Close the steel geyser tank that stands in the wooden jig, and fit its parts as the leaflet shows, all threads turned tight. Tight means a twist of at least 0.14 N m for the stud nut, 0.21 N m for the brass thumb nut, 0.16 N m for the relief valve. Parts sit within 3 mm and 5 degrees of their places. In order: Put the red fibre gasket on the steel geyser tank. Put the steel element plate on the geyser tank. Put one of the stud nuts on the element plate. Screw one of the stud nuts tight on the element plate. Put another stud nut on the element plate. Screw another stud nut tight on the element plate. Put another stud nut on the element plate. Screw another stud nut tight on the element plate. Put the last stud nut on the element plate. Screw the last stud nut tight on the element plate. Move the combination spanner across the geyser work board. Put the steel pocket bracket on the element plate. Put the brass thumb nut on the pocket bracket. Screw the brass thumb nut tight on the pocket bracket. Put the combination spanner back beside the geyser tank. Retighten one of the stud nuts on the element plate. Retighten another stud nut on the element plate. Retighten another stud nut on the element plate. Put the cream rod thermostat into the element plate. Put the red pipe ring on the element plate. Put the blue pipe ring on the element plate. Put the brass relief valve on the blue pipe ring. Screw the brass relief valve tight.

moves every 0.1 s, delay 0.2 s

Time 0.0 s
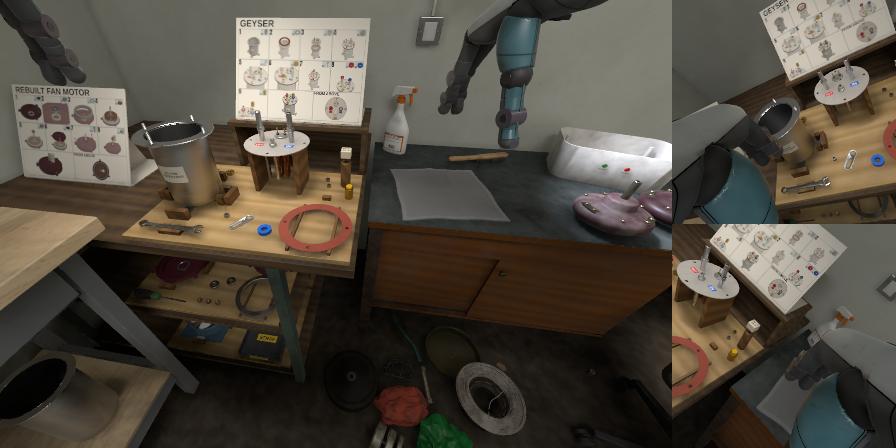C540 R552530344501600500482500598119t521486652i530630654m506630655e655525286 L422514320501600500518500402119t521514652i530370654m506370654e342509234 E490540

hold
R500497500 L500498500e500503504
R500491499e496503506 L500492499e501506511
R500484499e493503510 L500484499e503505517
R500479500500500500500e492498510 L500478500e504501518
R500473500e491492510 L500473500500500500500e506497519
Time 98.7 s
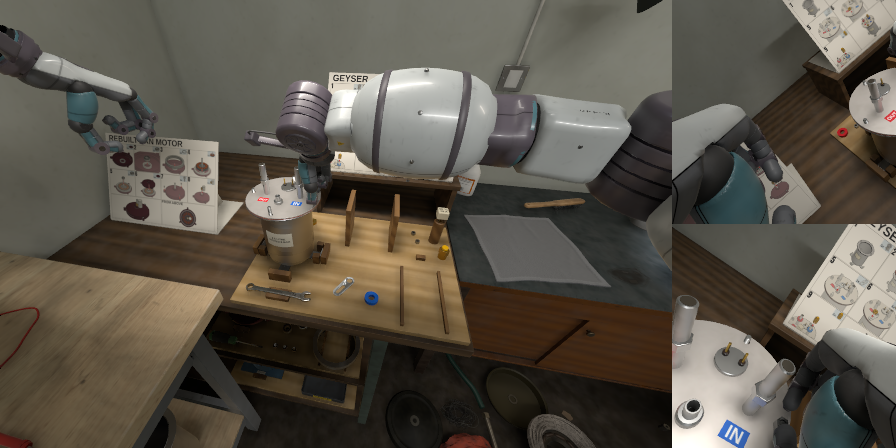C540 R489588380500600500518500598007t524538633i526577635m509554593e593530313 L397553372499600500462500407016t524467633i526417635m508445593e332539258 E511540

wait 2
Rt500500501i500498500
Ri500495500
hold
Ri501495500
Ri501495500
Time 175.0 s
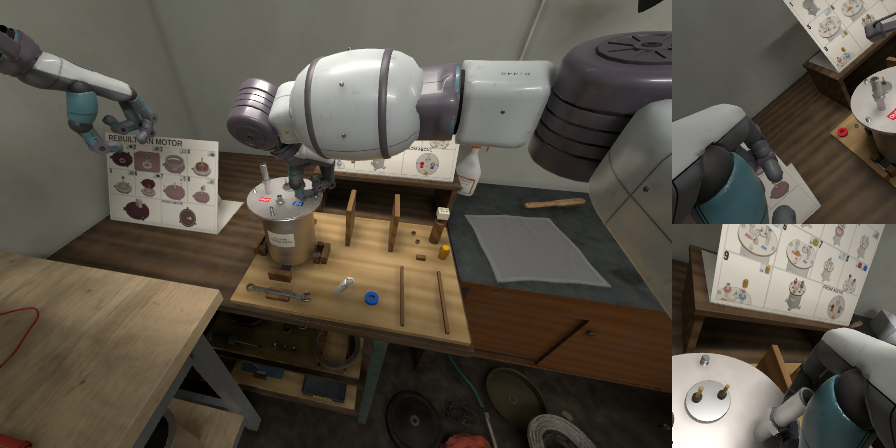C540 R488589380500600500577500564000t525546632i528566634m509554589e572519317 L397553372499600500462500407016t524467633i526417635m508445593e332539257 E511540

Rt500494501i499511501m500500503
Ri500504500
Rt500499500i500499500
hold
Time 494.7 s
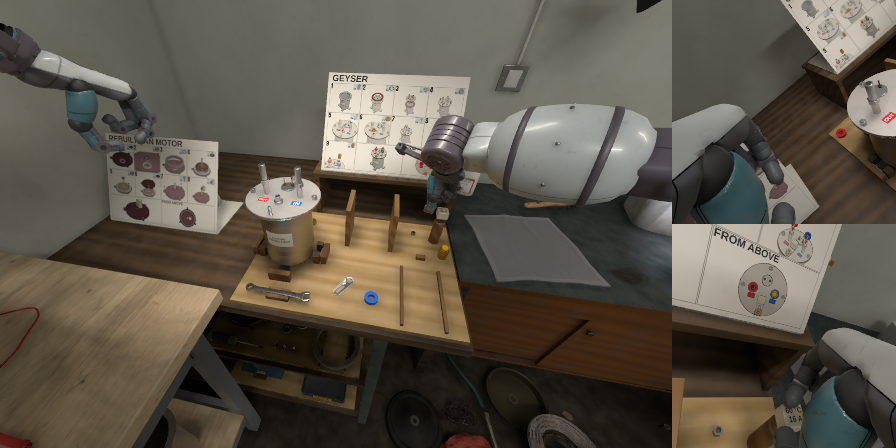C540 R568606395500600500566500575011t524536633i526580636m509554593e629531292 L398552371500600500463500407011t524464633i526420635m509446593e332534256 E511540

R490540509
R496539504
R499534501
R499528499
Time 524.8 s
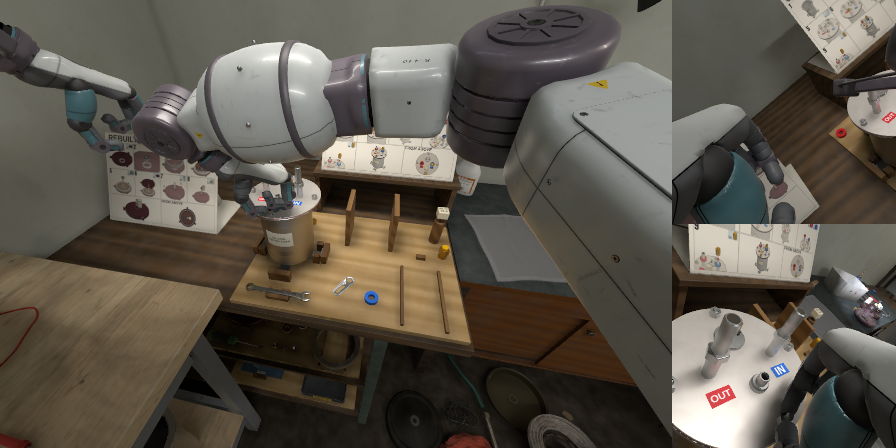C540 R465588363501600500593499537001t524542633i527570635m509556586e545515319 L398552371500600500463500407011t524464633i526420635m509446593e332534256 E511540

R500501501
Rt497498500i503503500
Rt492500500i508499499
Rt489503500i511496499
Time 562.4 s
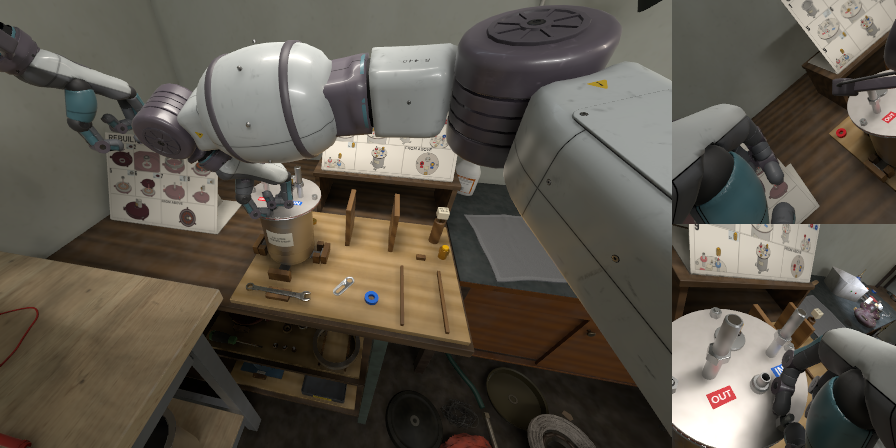C540 R465588363501600500593499537000t515545634i535567636m509556587e545515319 L398552371500600500463500407011t524464633i526420635m509446593e332534255 E511540

Rt507504497i496497497
Rt507504497i496497497
Rt507505497i496496497
Rt506505498i498496498
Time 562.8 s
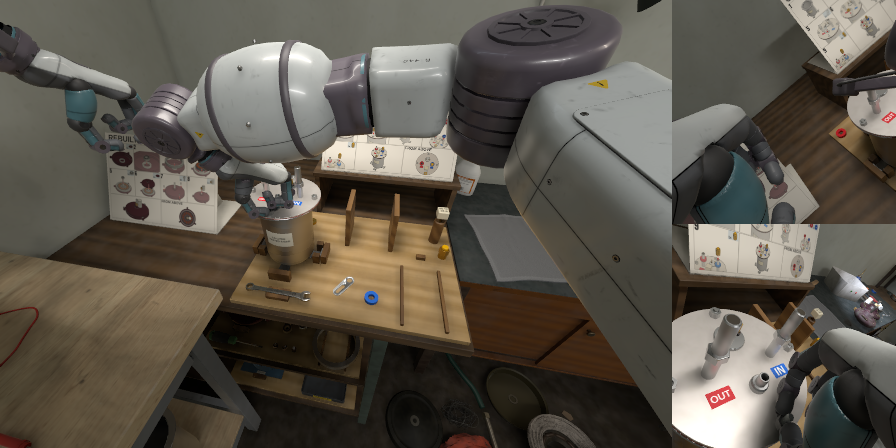C540 R465588363500600500593500537000t520543634i531569636m509556587e545515319 L398552371500600500463500407011t524464633i526420635m509446593e332534256 E511540

hold
Rt502498500i500503500
Rt501495500i499505500
Rt499496500i500505500
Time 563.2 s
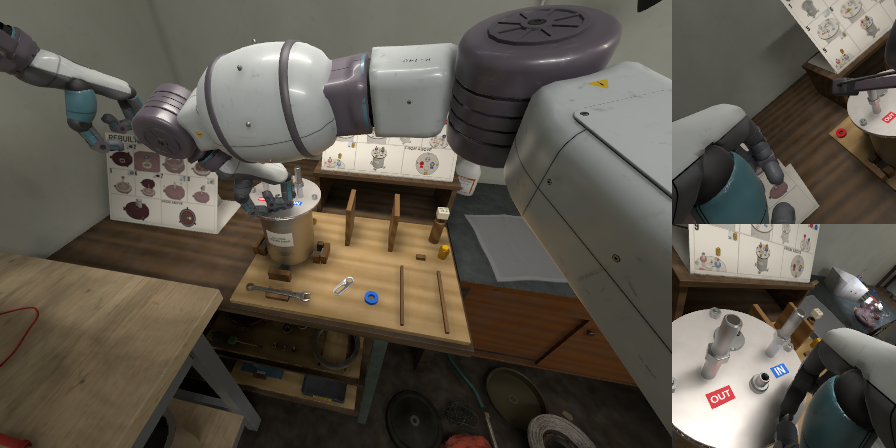C540 R465588363500600500593500537000t524542634i527569636m509556587e545515319 L398552371500600500463500407011t524464633i526420635m509446593e332534256 E511540

Rt495498500i505502500
Rt491502500i509498500
Rt489504500i510495500
Rt492505500i506495500
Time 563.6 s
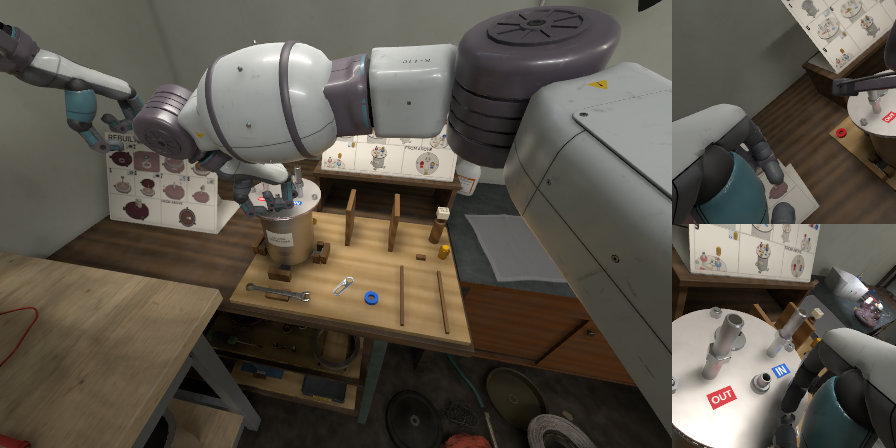C540 R465588363501600500593500537006t522538633i531574636m509556587e545515318 L398552370500600500463500407011t524464633i526420635m509446593e332534255 E511540

Rt498506499i501495499
Rt504507499i497494498
Rt506507499i496493498
Rt505504499
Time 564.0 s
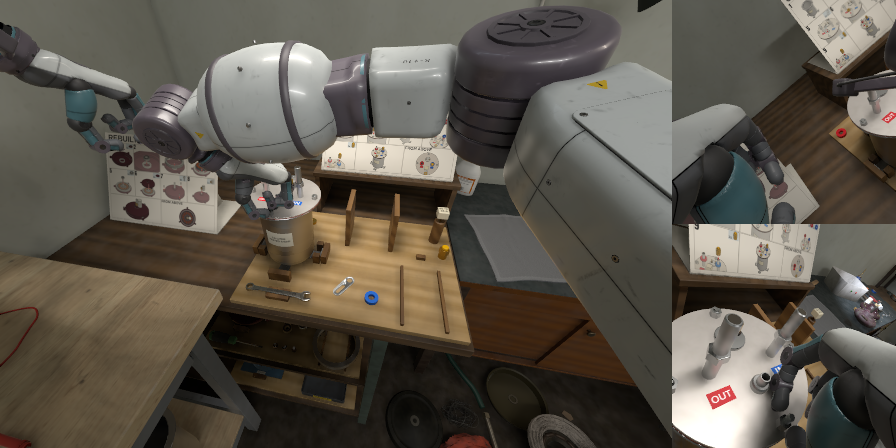C540 R465588363501600500593500537000t513545633i538568635m509556587e545515319 L398552371500600500463500407011t524464633i526420635m509446593e332534255 E511540

Rt506504499i497497499
Rt506503498i496497498
Rt507503498i496498498
Rt508504497i496497497
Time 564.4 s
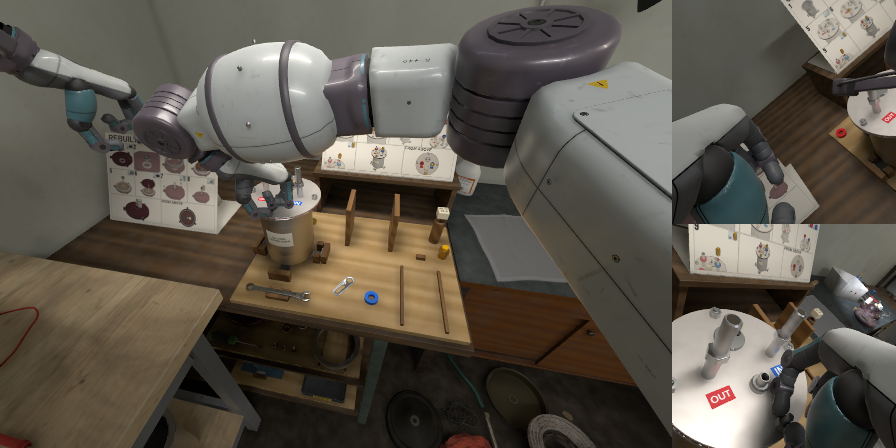C540 R465588363501600500593500537000t515545634i536566636m509556587e545515319 L398552371500600500463500407011t524464633i526420635m509446593e332534256 E511540

Rt508504497i496497497
Rt507504497i496497497
Rt506505498i497496497
Rt505505498
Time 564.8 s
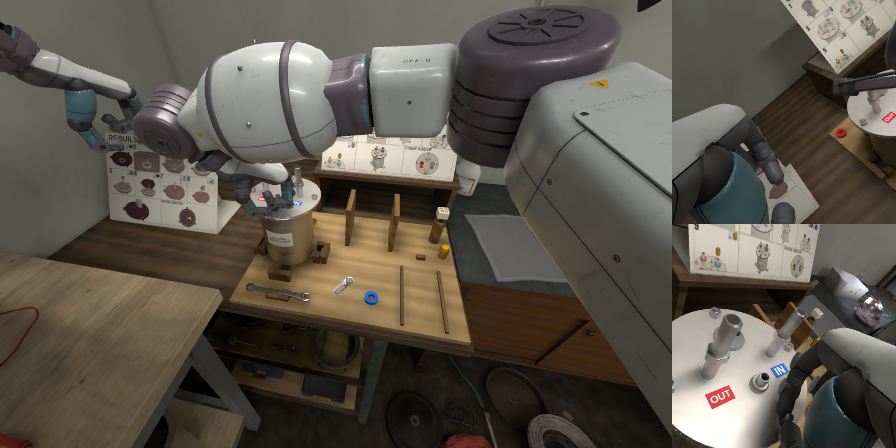C540 R465588363500600500593500537000t521543633i530569636m509556587e545515319 L398552371500600500463500407011t524464633i526420635m509446593e332534256 E511540

Rt502499500i499501500
Rt501496500i499505500
Rt501496500
Rt497497500i503504500
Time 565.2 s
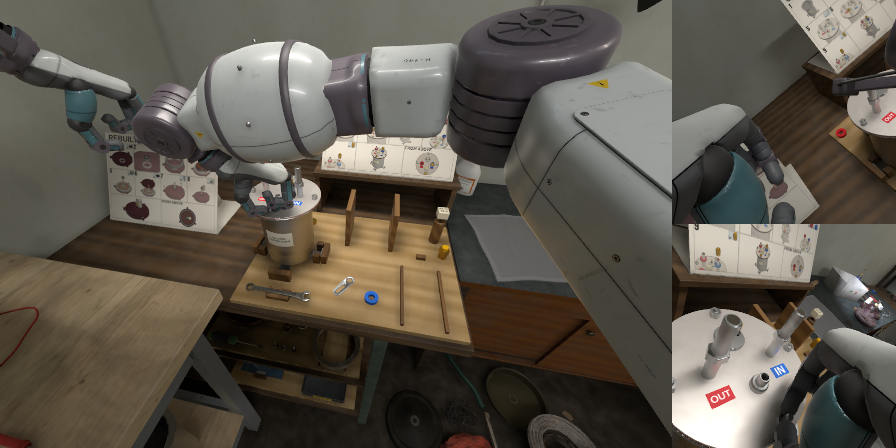C540 R465588363500600500593500537001t525542633i527570635m509556587e545515319 L398552371500600500463500407011t524464633i526420635m509446593e332534256 E511540

Rt492500500i507500500
Rt489503500i510496500
Rt490505500i508495500
Rt496506499i504494499
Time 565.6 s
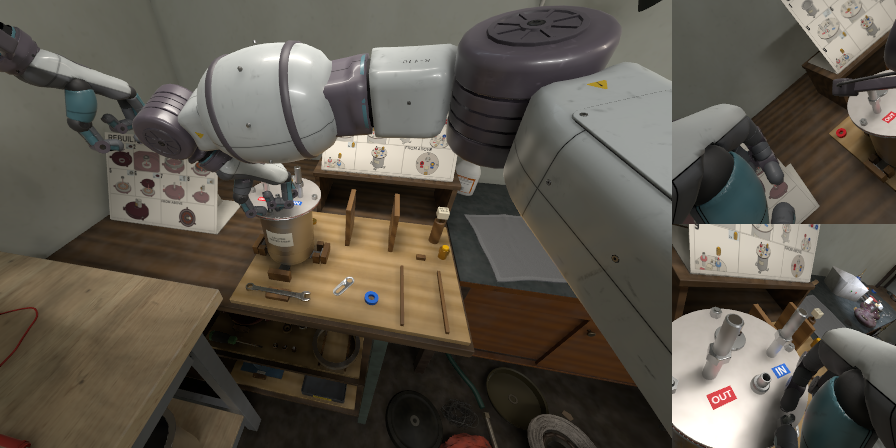C540 R465588363501600500593500537006t519539634i532574636m509556587e545515319 L398552370500600500463500407011t524464633i526420635m509446593e332534255 E511540

Rt502507499i499494498
Rt505507499i495493498
Rt506505500
hold
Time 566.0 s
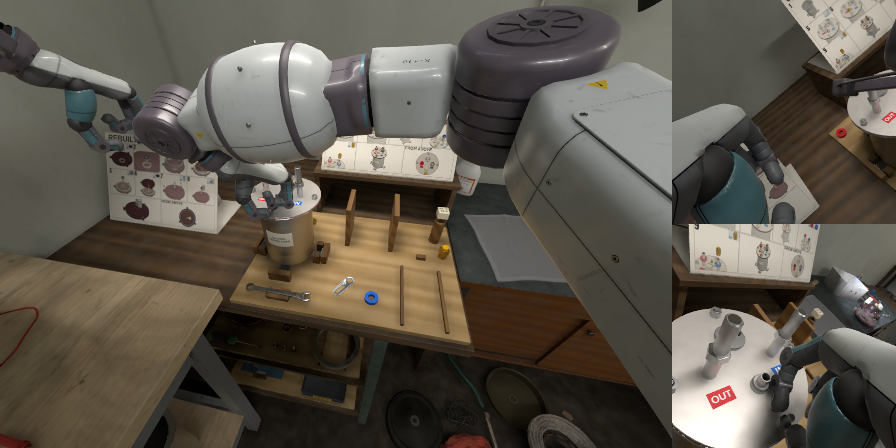C540 R465588363500600500593500537000t514546633i537566634m509556587e545515319 L398552371500600500463500407011t524464633i526420635m509446593e332534255 E511540

Rt506504498i497497498
Rt506503498
Rt507503497i496497497
Rt507504497i496497497
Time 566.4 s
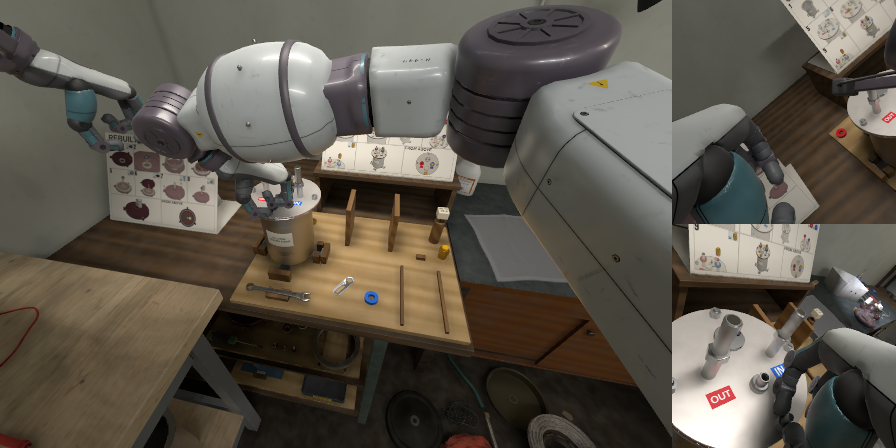C540 R465588363500600500593500537000t516545634i534567636m509556587e545515319 L398552371500600500463500407011t524464633i526420635m509446593e332534256 E511540

Rt507504497i496497497
Rt507505498i497496498
Rt506505498
Rt503500500i499501500
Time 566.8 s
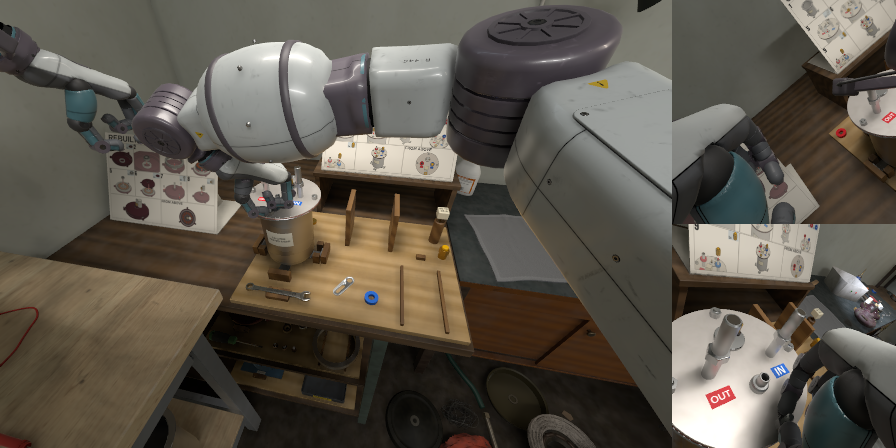C540 R465588363500600500593500537000t522543633i529569636m509556587e545515319 L398552371500600500463500407011t524464633i526420635m509446593e332534256 E511540

Rt502497500i499503500
Rt501496500i499505500
Rt498496500i501504500
Rt494499500i506501500
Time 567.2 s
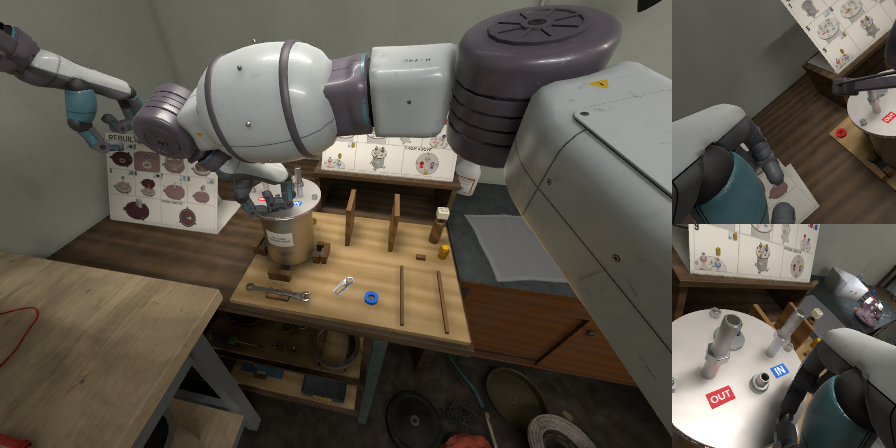C540 R465588363500600500593500537003t525541634i527571636m509556587e545515319 L398552371500600500463500407011t524464633i526420635m509446593e332534255 E511540

Rt490502500i510498500
Rt489505500i509495500
Rt493506499i505495499
Rt499506499i500494499
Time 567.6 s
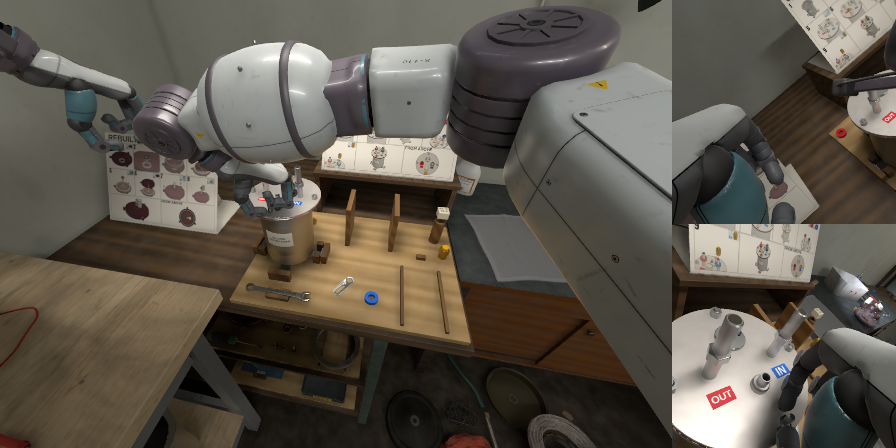C540 R465588363501600500593500537004t517540634i535573636m509556587e545515319 L398552371500600500463500407011t524464633i526420635m509446593e332534255 E511540

Rt504507499i496494498
Rt506507499i496493498
Rt506504500i497496499
Rt506503499i497497498
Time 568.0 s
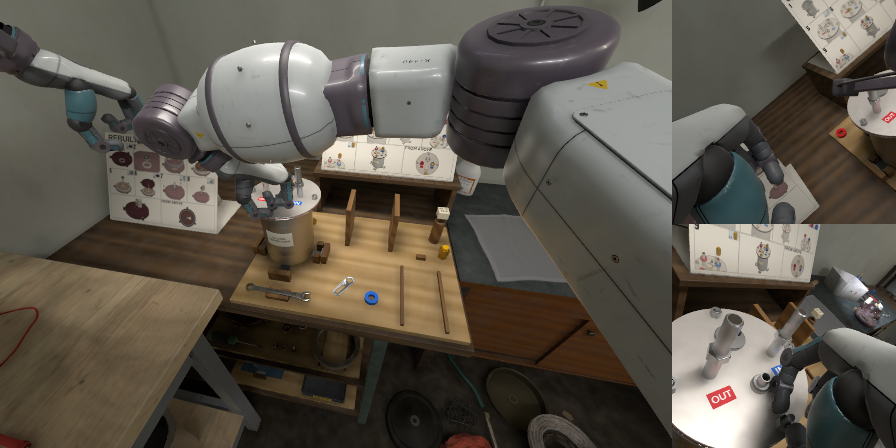C540 R465588363500600500593500537000t514546633i536566635m509556587e545515319 L398552371500600500463500407011t524464633i526420635m509446593e332534255 E511540

Rt506503498
Rt507503497i496497497
Rt508503497i496497497
Rt508504497i496497497
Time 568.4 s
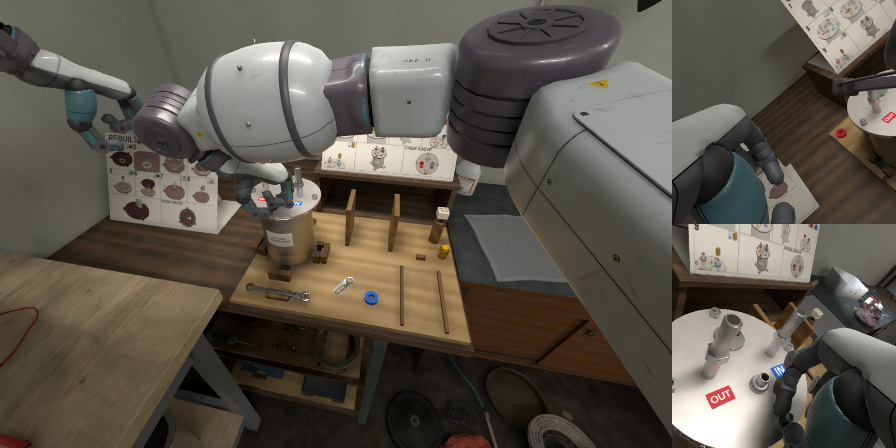C540 R465588363500600500593500537000t516544634i534567636m509556587e545515319 L398552371500600500463500407011t524464633i526420635m509446593e332534256 E511540

Rt507504498i496497498
Rt506505498
Rt505505498
Rt502498500i499502500
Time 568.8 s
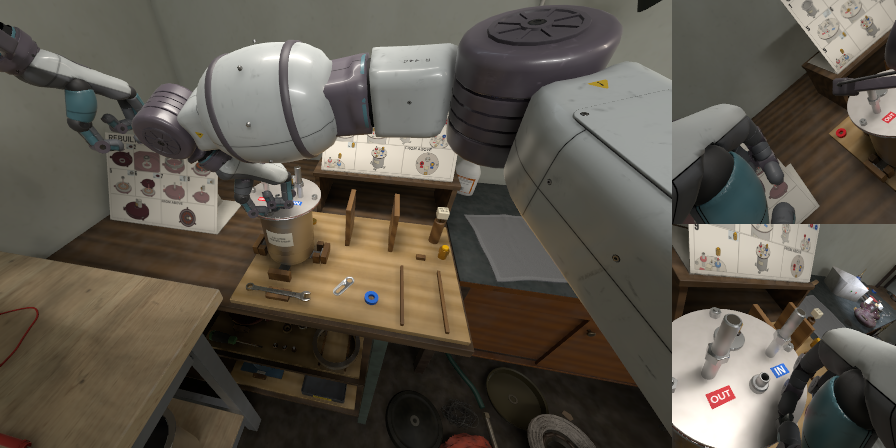C540 R465588363500600500593500537000t523542633i528569636m509556587e545515319 L398552371500600500463500407011t524464633i526420635m509446593e332534256 E511540

Rt501496500i499505500
Rt500496500i500505500
Rt496497500i504503500
Rt491501500i508499500
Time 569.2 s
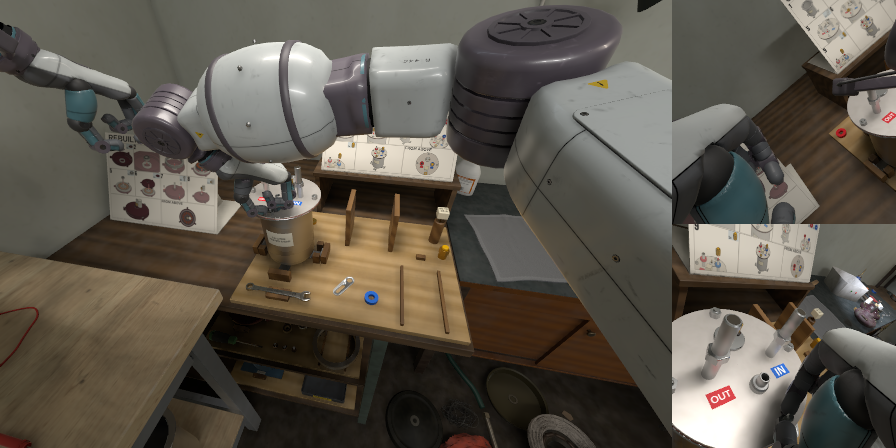C540 R465588363500600500593500537003t525541634i527571636m509556587e545515319 L398552371500600500463500407011t524464633i526420635m509446593e332534255 E511540

Rt489504500i510496500
Rt491506500i507495500
Rt497506499i502495499
Rt503506499i498494498
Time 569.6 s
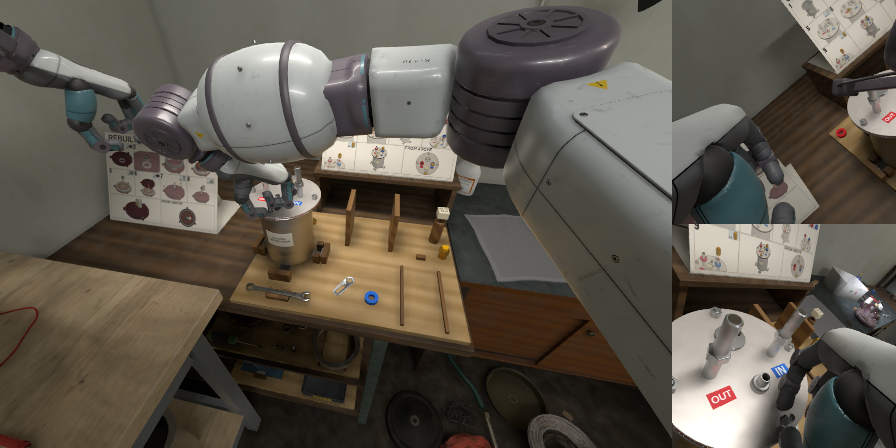C540 R465588363501600500593500537003t515541634i537571636m509556587e545515319 L398552371500600500463500407011t524464633i526420635m509446593e332534255 E511540

Rt506507499i496493498
Rt505504499
Rt506504499i497497499
Rt506503498i496497498
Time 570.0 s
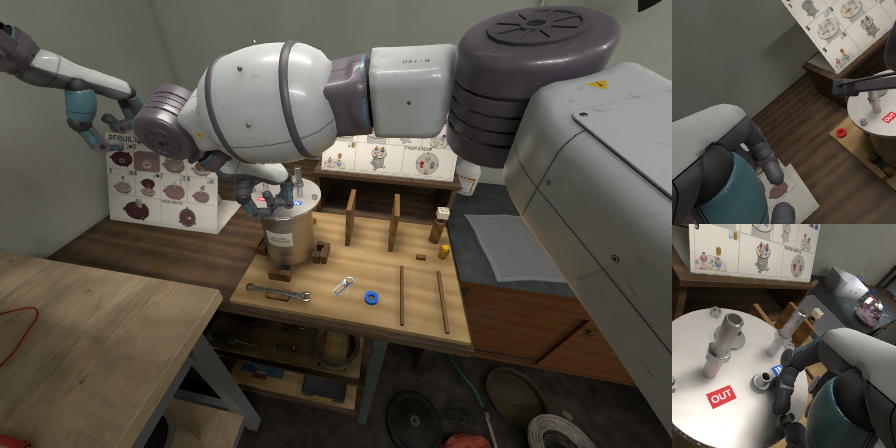C540 R465588363501600500593500537000t514546633i536566635m509556587e545515319 L398552371500600500463500407011t524464633i526420635m509446593e332534255 E511540

Rt507503498
Rt507504497i496497497
Rt507504497i496497497
Rt507504497i496497497
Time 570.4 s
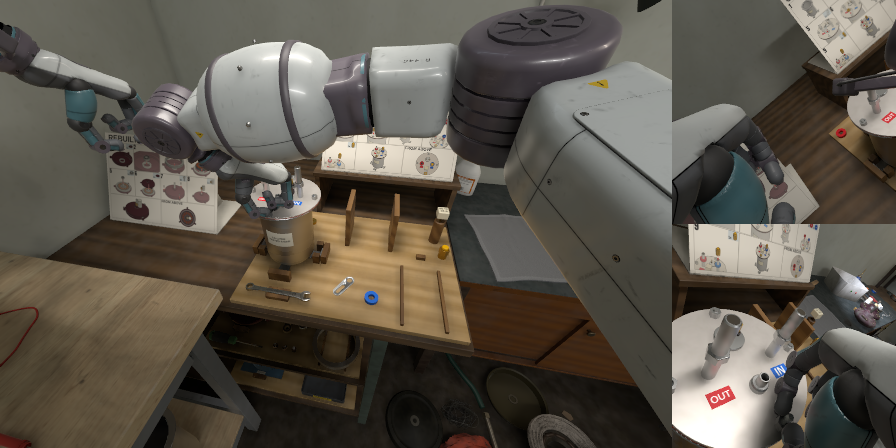C540 R465588363500600500593500537000t518544634i533567636m509556587e545515319 L398552371500600500463500407011t524464633i526420635m509446593e332534256 E511540

Rt507505498
Ri499496498
Rt503499500i499501500
Rt502497500i499504500
